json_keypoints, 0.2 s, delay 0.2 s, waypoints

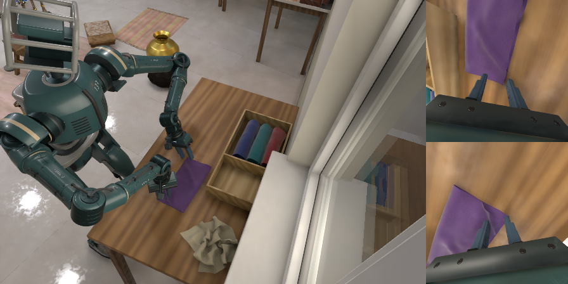R 413 -35 24, 0 -1 -100, -76 -65 1, 31. L 415 179 35, 42 -4 -91, -90 8 -42, 42. Base. Camera 780 -563 1102, -21 62 -76, 92 39 6
{"right": {"points": [412.6, -34.1, 143.6, 432.0, -18.6, 23.4, 393.0, -51.6, 23.7]}, "left": {"points": [364.4, 184.2, 143.5, 386.5, 181.5, 21.6, 442.6, 176.3, 47.6]}, "base": [0.0, 0.0, 0.000]}

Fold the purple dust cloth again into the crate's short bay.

{"right": {"points": [413.2, -36.4, 152.6, 431.8, -20.0, 32.4, 392.9, -53.1, 32.7]}, "left": {"points": [359.8, 181.6, 159.5, 382.0, 179.2, 37.6, 438.0, 174.3, 63.7]}, "base": [0.0, 0.1, 0.000]}
